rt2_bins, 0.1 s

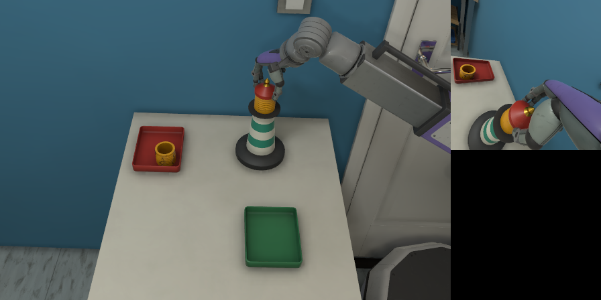R 661 -319 229, 0 1 -100, 40 -92 -1, 49, tips 14 15 122, 24 80 123, 6 79 123, -8 29 70, -16 30 60. Camera 950 588 970, -14 -69 -71, -98 18 2

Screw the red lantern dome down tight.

0 128 128 128 128 128 85 158 127 124 129 128 130 128 128 130 129 128 128 128 128 128 128
